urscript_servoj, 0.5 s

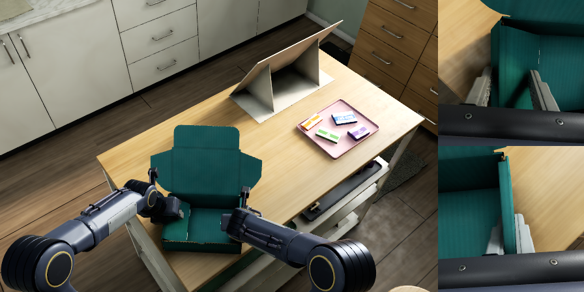R joints -12 27 10 113 -67 35 71, 502 -109 885, 50 -1 -87, -1 -100 0, 9. L joints -23 25 -11 102 -8 40 14, 498 97 919, 27 -23 -93, -7 -97 22, 45. Torso joints 428. Base. Camera -53 -74 1928, 63 3 -77, 5 -100 0
servoj([-0.2161, 0.4737, 0.1722, 1.9803, -1.1726, 0.6064, 1.2406]) # right
rq_move(234) # right
servoj([-0.4088, 0.4293, -0.1906, 1.7877, -0.1321, 0.6913, 0.2522]) # left
rq_move(151) # left
set_torso([0.428])
set_base([0.000, 0.000, 0.0000])

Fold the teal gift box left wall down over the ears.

servoj([-0.2295, 0.4716, 0.1588, 1.9927, -1.2169, 0.5876, 1.2807]) # right
rq_move(255) # right
servoj([-0.8525, 0.5444, -0.6169, 1.9692, -0.5114, 0.3426, 0.7207]) # left
rq_move(190) # left
set_base([0.000, 0.000, 0.0004])
